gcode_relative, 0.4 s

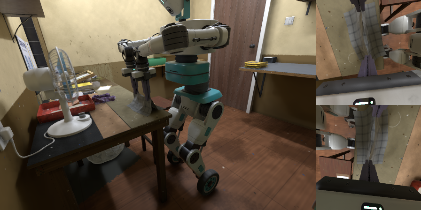R 334 -168 840, -6 0 -100, 100 1 -6, 2. L 333 -1 840, -7 0 -100, -100 -1 7, 2. Base. Camera 707 748 1134, -47 -80 -38, -85 53 -6

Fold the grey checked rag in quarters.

T1 G91 G1 X-34.9 Y-0.6 Z32.9 A1.1 B6.3 C-0.1 S3.0
T2 G91 G1 X-34.7 Y-0.3 Z33.1 A-0.6 B6.4 C-0.1 S3.0
